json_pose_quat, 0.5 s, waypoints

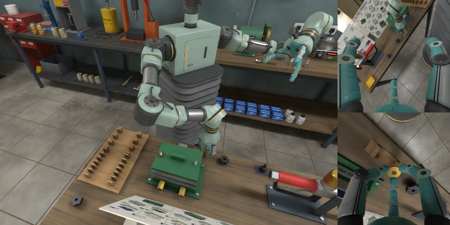R 426 -139 41, 0 0 -100, 60 80 0, 24, tips 0 -20 146, 18 10 147, -17 9 146. L 435 219 402, 14 -78 -61, -98 -18 0, 142, tips 0 82 147, 71 -41 147, -71 -41 147. Base. Camera 791 -562 747, -65 37 -66, 50 87 0
{"right": {"position": [0.426, -0.139, 0.041], "rotation": [0.002, 0.314, 0.949, 0.001], "gripper": 0.024, "thumb": [0.000, -0.020, 0.146], "index": [0.018, 0.010, 0.147], "middle": [-0.017, 0.009, 0.146]}, "left": {"position": [0.435, 0.219, 0.402], "rotation": [0.284, 0.689, -0.574, 0.339], "gripper": 0.142, "thumb": [0.000, 0.082, 0.147], "index": [0.071, -0.041, 0.147], "middle": [-0.071, -0.041, 0.147]}, "base": [0.000, 0.000, 0.000]}

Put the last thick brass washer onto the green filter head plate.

{"right": {"position": [0.461, -0.204, 0.157], "rotation": [-0.011, 0.204, 0.979, -0.006], "gripper": 0.009, "thumb": [0.000, -0.015, 0.144], "index": [0.008, 0.004, 0.142], "middle": [-0.011, 0.006, 0.143]}, "left": {"position": [0.435, 0.219, 0.403]}}
